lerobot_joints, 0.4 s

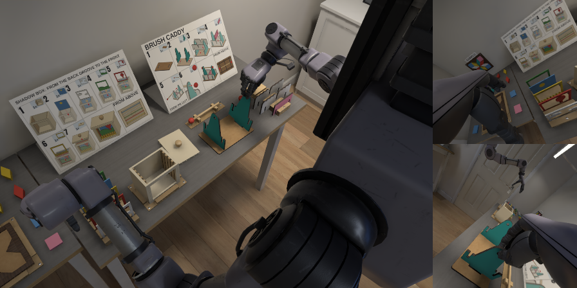R joints 31 34 50 80 -96 -104, 491 -425 985, 10 25 -96, 11 96 26, 0, tips 14 39 124, 21 54 125, 5 54 125, -12 43 56, -28 40 51. L joints 14 12 107 11 -83 3, 540 330 1090, 0 0 -100, -100 0 0, 96, tips 15 12 123, 26 -105 124, 5 -106 125, -16 -106 122, -40 -102 103. Torso joints 730. Base. Camera 55 385 1828, 35 -50 -79, -78 -63 5
{"right_j1.pos": 30.8, "right_j2.pos": 34.1, "right_j3.pos": 50.0, "right_j4.pos": 80.0, "right_j5.pos": -95.9, "right_j6.pos": -104.2, "right_grip.pos": 0, "right_thumb_x.pos": 14.5, "right_thumb_y.pos": 39.0, "right_thumb_z.pos": 123.9, "right_index_x.pos": 21.0, "right_index_y.pos": 54.2, "right_index_z.pos": 125.0, "right_middle_x.pos": 5.0, "right_middle_y.pos": 53.6, "right_middle_z.pos": 125.1, "right_ring_x.pos": -11.8, "right_ring_y.pos": 42.7, "right_ring_z.pos": 55.7, "right_little_x.pos": -27.8, "right_little_y.pos": 40.2, "right_little_z.pos": 50.6, "left_j1.pos": 14.2, "left_j2.pos": 12.2, "left_j3.pos": 106.5, "left_j4.pos": 11.5, "left_j5.pos": -83.4, "left_j6.pos": 3.4, "left_grip.pos": 100, "left_thumb_x.pos": 15.0, "left_thumb_y.pos": 12.0, "left_thumb_z.pos": 123.1, "left_index_x.pos": 25.9, "left_index_y.pos": -105.4, "left_index_z.pos": 124.4, "left_middle_x.pos": 5.0, "left_middle_y.pos": -106.2, "left_middle_z.pos": 125.3, "left_ring_x.pos": -16.1, "left_ring_y.pos": -106.4, "left_ring_z.pos": 121.7, "left_little_x.pos": -39.7, "left_little_y.pos": -102.0, "left_little_z.pos": 103.2, "t1.pos": 729.5, "forward.pos": 0.0, "left.pos": 0.0, "turn_left.pos": 0.0}

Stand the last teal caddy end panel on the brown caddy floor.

{"right_j1.pos": 32.1, "right_j2.pos": 33.6, "right_j3.pos": 47.4, "right_j4.pos": 79.2, "right_j5.pos": -96.4, "right_j6.pos": -106.1, "right_grip.pos": 0, "right_thumb_x.pos": 18.8, "right_thumb_y.pos": 67.1, "right_thumb_z.pos": 111.1, "right_index_x.pos": 20.1, "right_index_y.pos": 39.4, "right_index_z.pos": 118.2, "right_middle_x.pos": 5.0, "right_middle_y.pos": 39.7, "right_middle_z.pos": 117.9, "right_ring_x.pos": -11.7, "right_ring_y.pos": 42.9, "right_ring_z.pos": 55.7, "right_little_x.pos": -27.6, "right_little_y.pos": 40.4, "right_little_z.pos": 50.4, "left_j1.pos": 14.2, "left_j2.pos": 12.2, "left_j3.pos": 106.5, "left_j4.pos": 11.5, "left_j5.pos": -83.4, "left_j6.pos": 3.4, "left_grip.pos": 100, "left_thumb_x.pos": 15.0, "left_thumb_y.pos": 12.0, "left_thumb_z.pos": 123.1, "left_index_x.pos": 25.9, "left_index_y.pos": -105.4, "left_index_z.pos": 124.4, "left_middle_x.pos": 5.0, "left_middle_y.pos": -106.2, "left_middle_z.pos": 125.3, "left_ring_x.pos": -16.1, "left_ring_y.pos": -106.4, "left_ring_z.pos": 121.7, "left_little_x.pos": -39.7, "left_little_y.pos": -102.0, "left_little_z.pos": 103.2, "t1.pos": 729.5, "forward.pos": 0.1, "left.pos": -0.1, "turn_left.pos": 0.0}
